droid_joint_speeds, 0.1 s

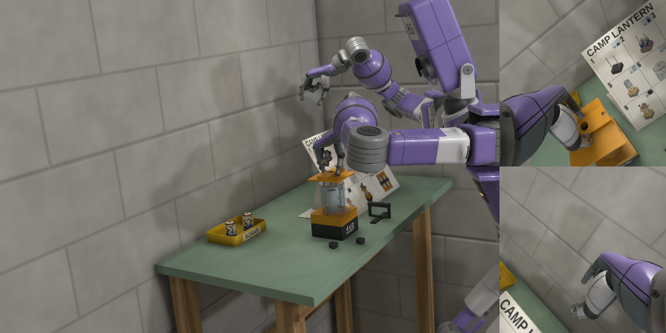R joints 114 79 -37 119 -114 98 -136, 465 -394 381, 32 -11 -94, 89 -30 34, 28, tips 16 17 124, 15 77 126, 6 44 74, -10 40 66. L joints 123 14 -78 112 65 -84 63, 442 -115 198, 0 1 -100, -82 57 1, 18, tips 14 -23 124, 15 -69 125, 7 -45 63, -10 -43 56. Torso joints 388. Base. Camera 588 1597 643, 5 -97 -23, -99 -3 -11

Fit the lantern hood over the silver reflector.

[0.00, -0.01, 0.00, 0.00, 0.00, 0.00, 0.00, 0.71, 0.000, 0.000, 0.000, 0.000, 0.000, 0.000, 0.000, 0.000, 0.000, 0.000, 0.000, 0.000, -0.01, 0.00, -0.01, -0.02, -0.01, 0.02, -0.02, 0.97, 0.000, 0.000, 0.000, 0.000, 0.000, 0.000, 0.000, 0.000, 0.000, 0.000, 0.000, 0.000, 0.000, 0.000, 0.000, 0.00]
